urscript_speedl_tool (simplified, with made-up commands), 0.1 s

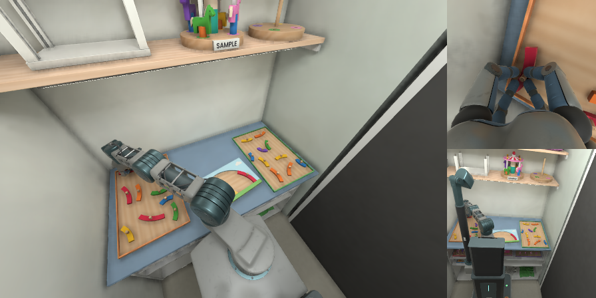R -581 745 541, -28 93 26, 0 27 -96, 20, tips 0 -20 158, 19 0 157, 0 19 158, -20 0 157. Base. Camera 784, 0 73 69, 100 0 0

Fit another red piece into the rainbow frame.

speedl(in_tool([0.002, 0.004, 0.009, 0.00, 0.00, 0.00]), a=5)
rq_move(236)
set_thumb([0.000, 0.021, 0.001])
set_index([-0.012, 0.000, 0.003])
set_middle([0.000, 0.000, 0.000])
set_ring([0.024, 0.000, 0.000])
set_base([0.000, 0.000, 0.00])
